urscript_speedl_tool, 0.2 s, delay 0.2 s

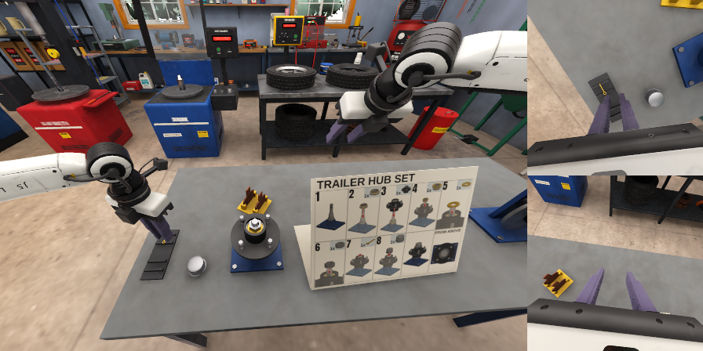R 218 255 440, -3 82 57, 100 0 5, 50. L -283 459 256, 0 100 -1, 96 0 -27, 20. Base. Camera 1337, 0 67 74, 100 0 0

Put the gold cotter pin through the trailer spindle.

speedl(in_tool([0.000, 0.000, 0.000, 0.00, 0.00, 0.00]), a=5) # right
rq_move(155) # right
speedl(in_tool([-0.002, -0.033, 0.052, -0.01, -0.02, -0.36]), a=5) # left
rq_move(216) # left
set_base([0.000, 0.000, 0.00])
